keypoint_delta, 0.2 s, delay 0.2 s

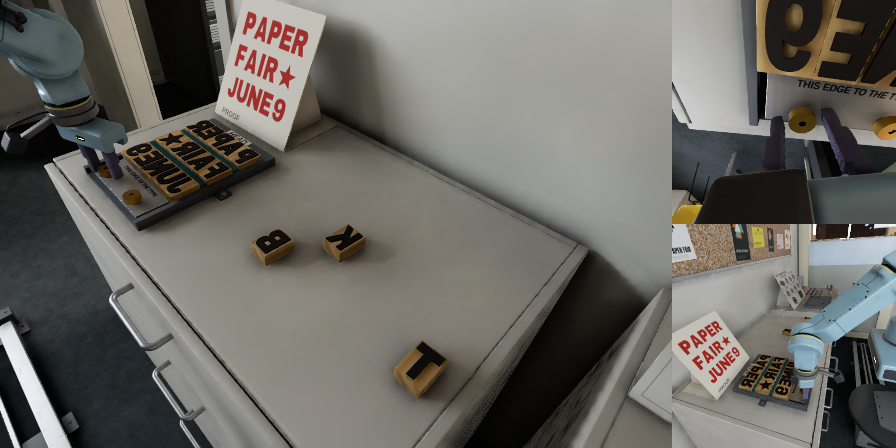R -398 401 583, 0 100 0, 91 0 -42, 38. Base. Camera 434, 2 67 74, 100 -2 0

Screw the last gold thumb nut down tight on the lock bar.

R502500484499501449497501551 B500500500
